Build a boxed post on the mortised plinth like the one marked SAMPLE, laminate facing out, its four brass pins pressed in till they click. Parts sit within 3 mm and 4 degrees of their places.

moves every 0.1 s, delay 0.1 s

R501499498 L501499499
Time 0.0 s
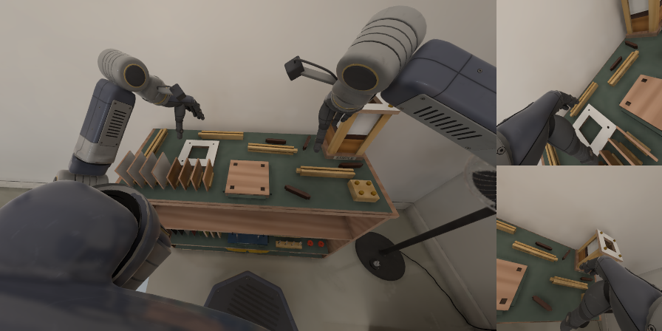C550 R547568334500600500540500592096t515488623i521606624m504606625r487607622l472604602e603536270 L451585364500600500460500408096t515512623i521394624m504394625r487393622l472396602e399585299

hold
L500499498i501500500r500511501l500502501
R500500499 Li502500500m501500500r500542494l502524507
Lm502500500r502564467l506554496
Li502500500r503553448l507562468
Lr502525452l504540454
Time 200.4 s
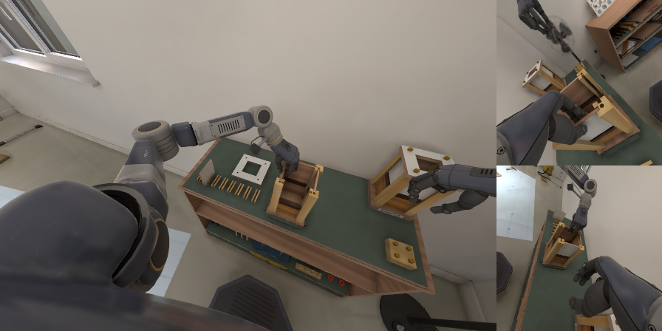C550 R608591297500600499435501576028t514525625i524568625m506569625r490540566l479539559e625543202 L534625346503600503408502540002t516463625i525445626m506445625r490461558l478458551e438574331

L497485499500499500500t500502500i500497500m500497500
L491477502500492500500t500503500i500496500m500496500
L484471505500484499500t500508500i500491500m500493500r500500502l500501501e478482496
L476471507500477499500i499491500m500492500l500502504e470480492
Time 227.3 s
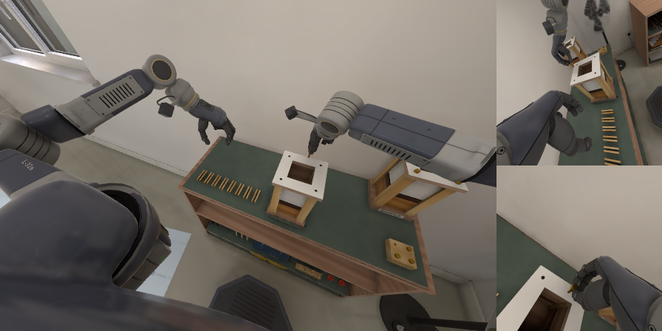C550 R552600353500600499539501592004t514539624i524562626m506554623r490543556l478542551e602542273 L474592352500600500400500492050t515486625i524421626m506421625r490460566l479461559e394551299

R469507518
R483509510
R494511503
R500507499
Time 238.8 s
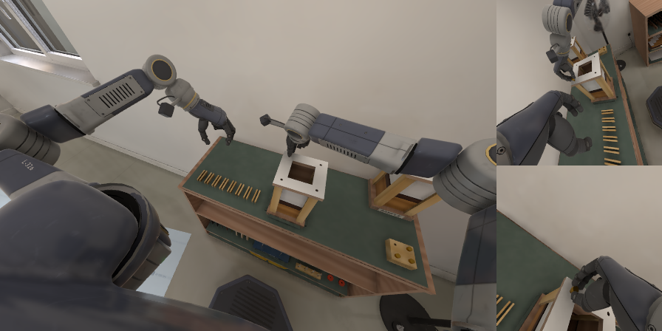C550 R540611360500600500538500592007t515536624i524558626m506559625r490540565l479539559e589549283 L474592352500600500400500492050t515486625i524421626m506421625r490460566l479461559e394551299

R501501498m500492497r500500497l501501498
R501504498t501510497i499494498m500494498l500500498
R501508498499501499500t501508497i499497499m500494498r499500497l500500498
R501511498t501509497i499496499m500494497r499500497l500500498
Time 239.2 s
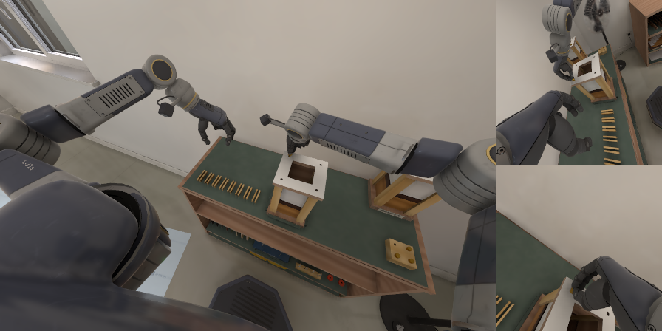C550 R540610360500600500538500592000t515542623i523553624m506558625r491540561l479540555e589549283 L474592352500600500400500492050t515486625i524421626m506421625r490460566l479461559e395551299

R501514498499500500500t501510496m500493497l500501498
R501516498t502511496r500501498l500501498
R501515498
R501509498
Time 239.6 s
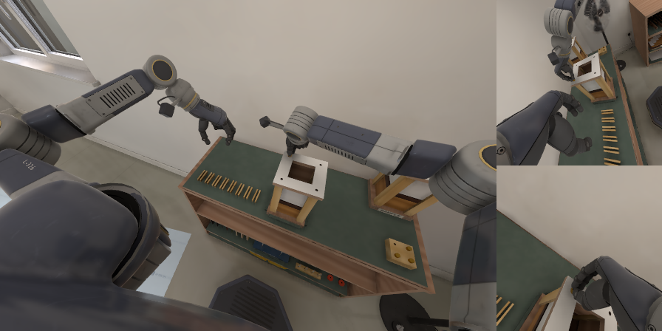C550 R540613360500600500539500592000t515542623i523553624m506558625r490540558l478540553e589550284 L474592353500600500400500492050t515486625i524421626m506421625r490460566l479461559e395551300

Ri499496498r500501498l500501498
hold
hold
hold
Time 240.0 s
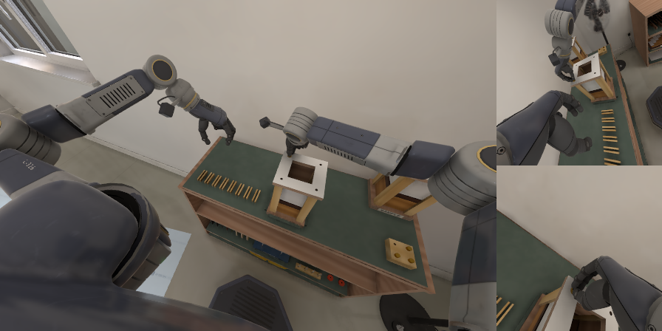C550 R540613361500600500539500592000t515542622i524553624m506558625r490542556l478541551e589551284 L474592353500600500400500492050t515486625i524421626m506421625r490460566l479461559e395551300

R501506497t502508497i499497499m500494497r500501500l500500501
R501504497t501498500i500505501m500501499r500500503l501499503
R500502498t500486501i501513501m500508500r500499508l501498507
R500499498t500482502i502516501m500511500r500498508l500499505
R500493498t500480502i500515501m500511501r500500504l500499503
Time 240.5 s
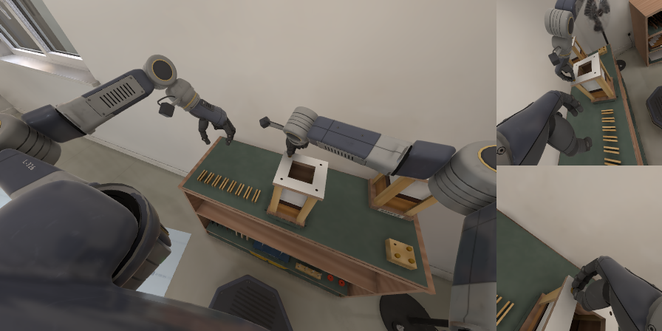C550 R540613360500600499539500592001t515541622i523556624m506560624r490541559l479540554e589550284 L474592353500600500400500492050t515486625i524421626m506421625r490460566l479461559e395551299

R501488496t500484502i499507501m500505501r500500502l500500502
R510483490501499500500t500495500i499502500r500500502e511489492
R521482483501497500500t500501500i500499500e522485484
R533487475500495500500l500500501
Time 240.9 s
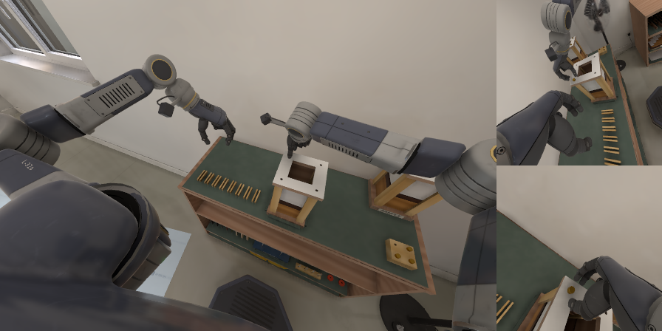C550 R541608358500600500538500592034t515521624i524570626m506570626r490541565l478540558e591548282 L474592352500600500400500492050t515486625i524421626m506421625r490460566l479461559e395551298

R541494468500494500500
R545497465500494500500e542498460
R545498465500494500500e538496456
R544499465500493500500l501499501e534497452
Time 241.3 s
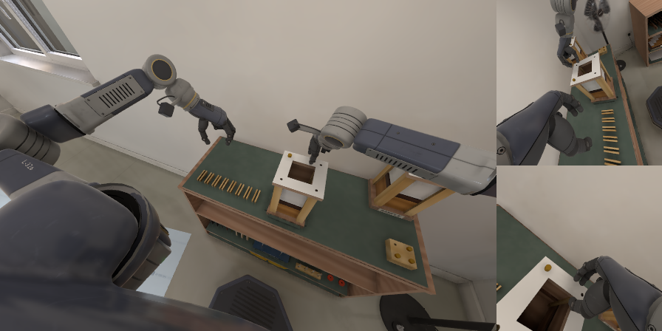C550 R560605344501600500529500596030t515524624i524569625m506569626r490541566l478540559e612544262 L474592352500600500400500492050t515486625i524421626m506421625r490460566l479461559e394551299

R543501466499493500500e530500450
R543504466499494500500e526506449
R543508466500494500500e522509447
R543513467500493501500e517510446
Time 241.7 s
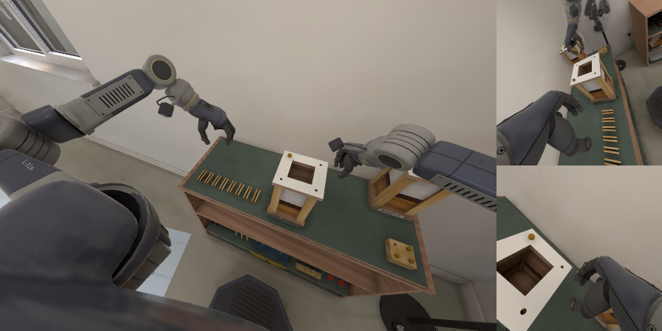C550 R578606332501600500521500598030t515524624i524569625m506569626r490540566l479539560e623544245 L474592352500600500400500492050t515486625i524421626m506421625r490460566l479461559e394551299

R542518468499494500500e512513450
R540522469500494500500e507514453
R538526470500494500500
R536530471500495500500
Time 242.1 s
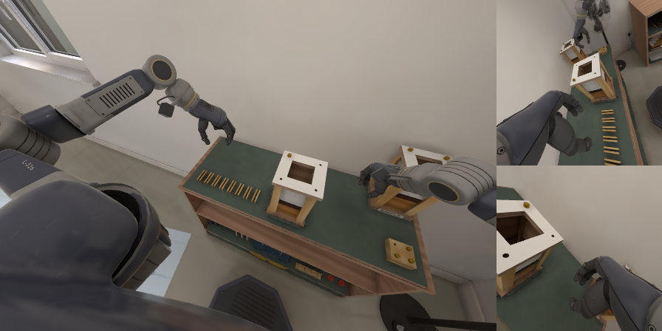C550 R596613318501600500511500599030t515524624i524569625m506569626r490540566l479539560e628550222 L474592352500600500400500492050t515486625i524421626m506421625r490460566l479461559e394551299

R535533472500495500500
R534535473499495500500e497519471
R533536474499495499500e496517475
R532536475500495499500e494523476
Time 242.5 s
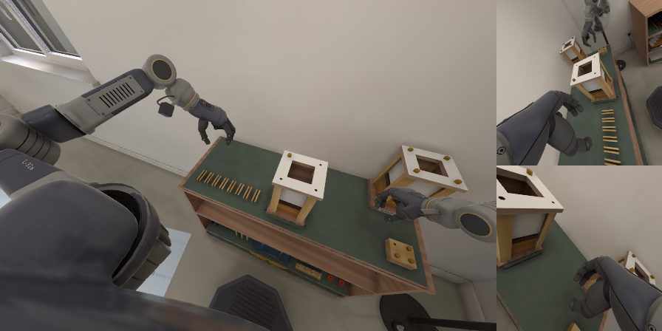C550 R614630305500600500502500600030t515524624i524569625m506569626r490540566l479539560e627561203 L474592353500600500400500492050t515486625i524421626m506421625r490460566l479461559e394551299

R532535475500495500500e493526479
R532536474500494500500e491528482
R532537474500494499500
R531536475500495499500
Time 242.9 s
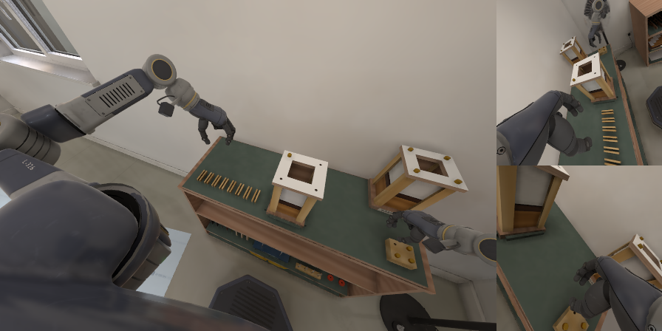C550 R627644295500600500495500600030t515524624i524569625m506569626r490540566l479539560e625570195 L474592353500600500400500492050t515486625i524421626m506421625r490460566l479461559e394551299

R529536476500495500500
R522534482500496499500
R514530489e494519503
R506523494500499499500e498512506
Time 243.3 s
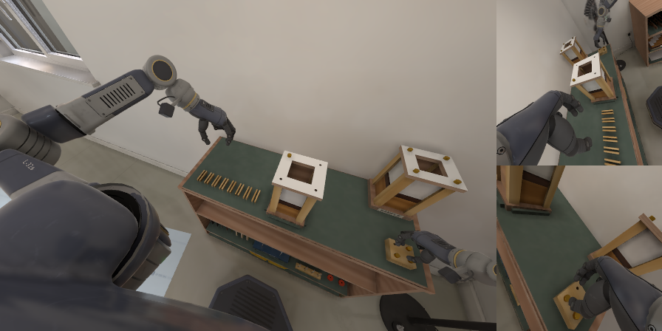C550 R639661286500600500489500599030t515524624i524569625m506569626r490540566l479539560e619585192 L474592353500600500400500492050t515486625i524421626m506421625r490460566l479461559e394551299

R502515497
R500507499
hold
hold
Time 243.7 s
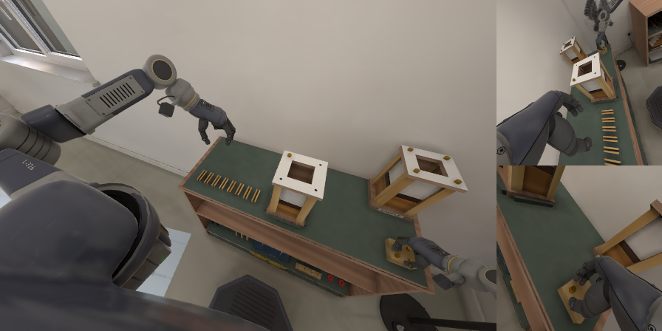C550 R641668285501600500488500599030t515524624i524569625m506569626r490540566l479539560e618589193 L474592353500600500400500492050t515486625i524421626m506421625r490460566l479461559e394551299

hold
hold
R499499500
R498499500
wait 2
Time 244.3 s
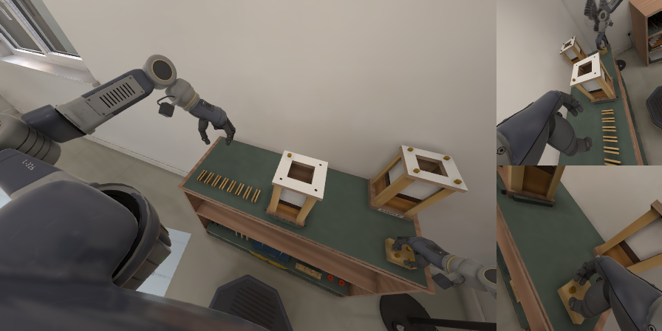C550 R641668285501600500488500599030t515524624i524569625m506569626r490540566l479539560e618589193 L474592353500600500400500492050t515486625i524421626m506421625r490460566l479461559e394551299

hold
R501504500500500501500t500504500i500495500m500494499
R501508501
R500509501499499501500t500504500i500495500m500494500
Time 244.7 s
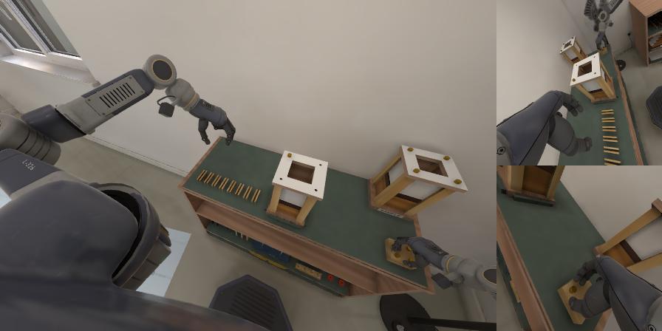C550 R642669285500600500488500599026t515526624i524567625m506567625r490540566l479539560e618589194 L474592353500600500400500492050t515486625i524421626m506421625r490460566l479461559e394551299

R500507500t500504500i500495500m500495500
R500504500i500495500m500496500
Rt500503500i500495500m500495500
Rt500504500i500495500m500495500
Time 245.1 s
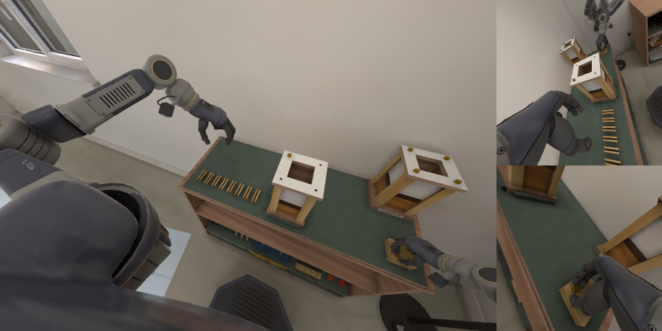C550 R642672286499600499487501599016t515530624i524561626m506560625r490540566l479539560e618591195 L474592353500600500400500492050t515486625i524421626m506421625r490460566l479461559e394551299

Ri500494500m500495500
Rt500504500i500494500m500495500
Rt500499500i499493500m500499500
Rt500505499i499496499m500498499
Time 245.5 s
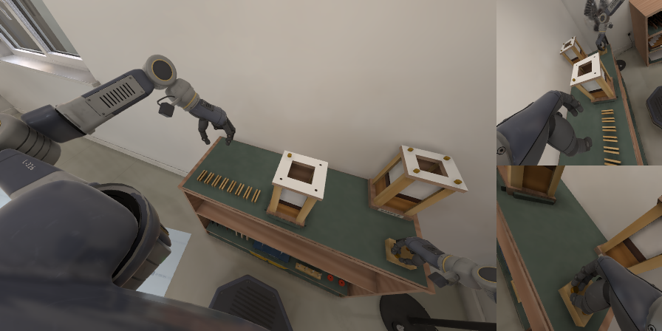C550 R642672286499600499487501599010t515532625i525557626m506556626r490540566l479539560e618592196 L474592353500600500400500492050t515486625i524421626m506421625r490460566l479461559e394551299

R499501498500500500500t501513496i498494497m500495497r500500498l500501498
Rt502520493i498492495m500492495r500500497l501500497
R500500498t502520493i498491495m499491495
R500494498i498489496m499490496r500500497l501500497
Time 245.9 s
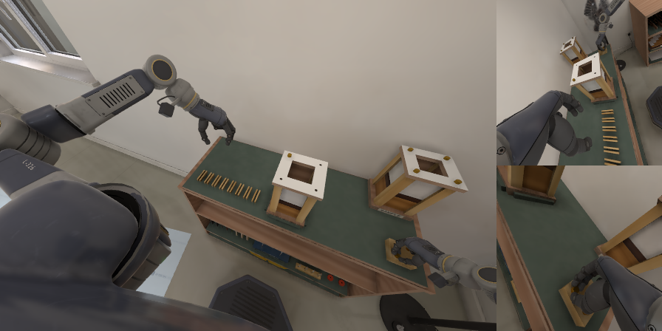C550 R642672286499600500487500599007t515534624i524557626m507556625r490540564l479539558e618592195 L474592353500600500400500492050t515486625i524421626m506421625r490460566l479461559e394551299

R500486499r500500497
R499475499l500500497
R496467500m500490495r500500497l500500498e507478493
R487464504e508475495
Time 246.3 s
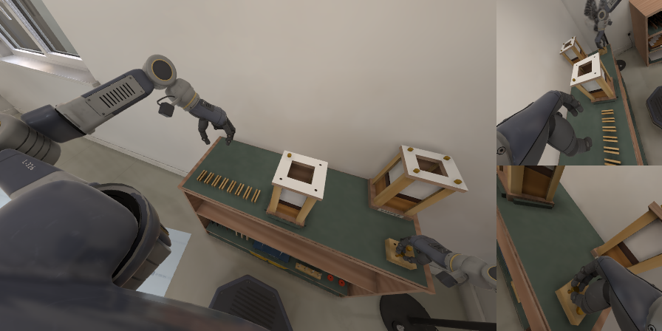C550 R641664285500600499487500599006t515534624i525556626m506555626r490540561l479539555e618589193 L474592353500600500400500492050t515486625i524421626m506421625r490460566l479461559e394551299

R477464510r500501497l500501498e508474497
R469463513e508472499
R464461515e509469504
R462460516r499501498l500501499e509468507
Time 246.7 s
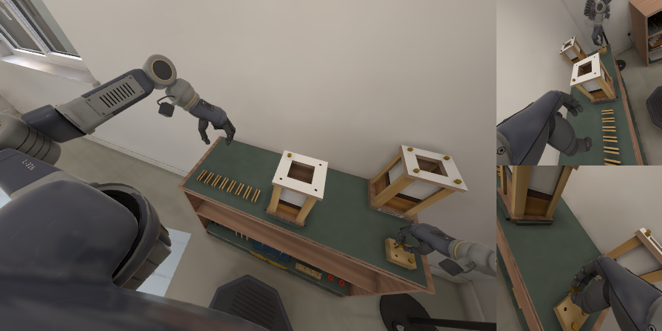C550 R630648290500600499487501599006t515534624i525556626m506555626r491541558l479540552e622576192 L474592353500600500400500492050t515486625i524421626m506421625r490460566l479461559e394551299

R462460516e508469509
R463460515e507470514
R463461515e506469516 Le500500500
R463461515r500502499l500501499e505471519
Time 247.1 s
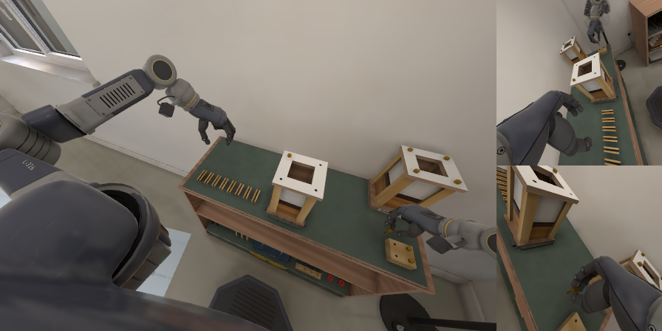C550 R614630297500600499487501599006t515534624i525556626m506555626r490542556l478541552e626562196 L474592353500600500400500492050t515486625i524421626m506421625r490460566l479461559e394551299

R462461516e504473522
R460463517e503472526
R458466517
R456470517e503490532
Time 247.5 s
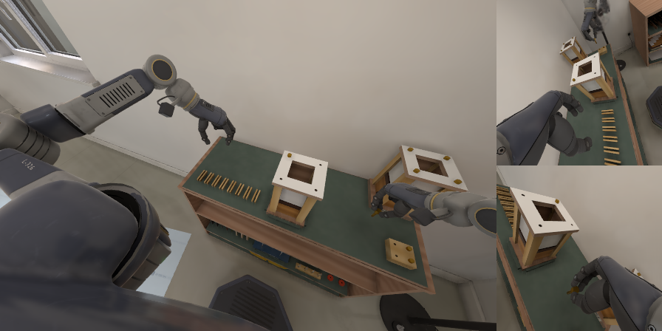C550 R596613304500600499487501599006t515534624i525556626m506555626r490543556l478542551e627548205 L474592353500600500400500492050t515486625i524421626m506421625r490460566l479461559e394550299

R454474519e504506539
R453478520e502508546
R452483520e498506551
R450488520e494506554
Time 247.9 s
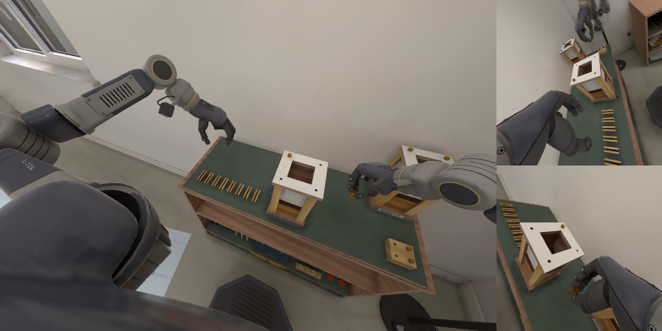C550 R576603313500600499487501599006t515534624i525556626m506555626r490543556l478542551e628547222 L474592353500600500400500492050t515486625i524421626m506421625r490460566l479461559e394550299

R448492521e487501558
R448496521e480494558
R448498521501500500500e475492555
R449499521e469494553
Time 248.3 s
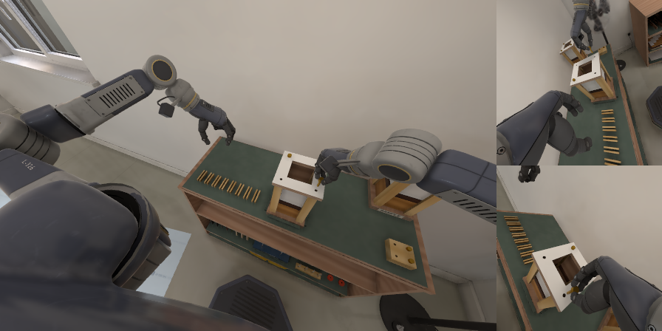C550 R553600322500600499487501599006t515534624i525556626m506555626r490543556l478542551e622547247 L474592352500600500400500492050t515486625i524421626m506421625r490460566l479461559e394550299

R450500520t503519494e466496549
R457503517
R467507513
R480510506
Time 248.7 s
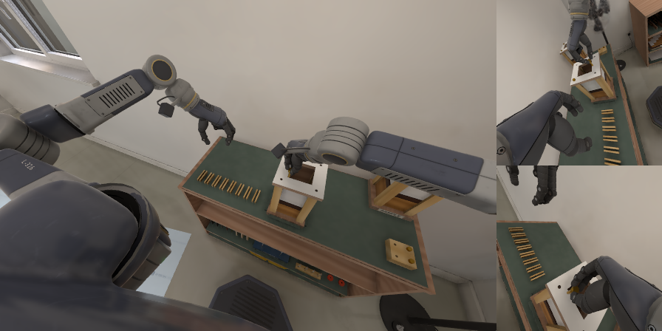C550 R532601331500600499487501599006t516534624i525556626m506555626r490543556l478542551e608545268 L474592352500600500400500492050t515486625i524421626m506421625r490460566l479461559e395550299

R493511501
R500507499
hold
hold
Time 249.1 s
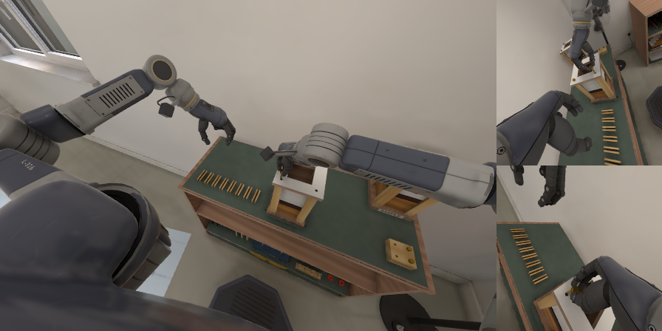C550 R528605332500600499487501599006t516534624i525556626m506555626r490543556l478542551e604548273 L474592352500600500400500492050t515486625i524421626m506421625r490460566l479461559e394550299

hold
hold
hold
hold
R502499498
